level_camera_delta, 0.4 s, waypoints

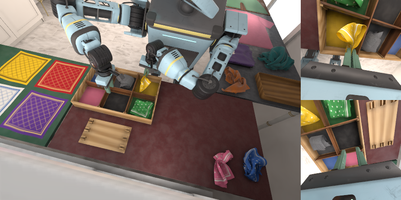R -160 590 411, 1 100 -1, -23 -1 -97, 30. L 28 654 579, -16 99 4, -96 -17 21, 3. Base. Camera 793, 7 86 51, 100 -9 0

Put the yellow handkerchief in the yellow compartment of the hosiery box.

L504528499501500507501
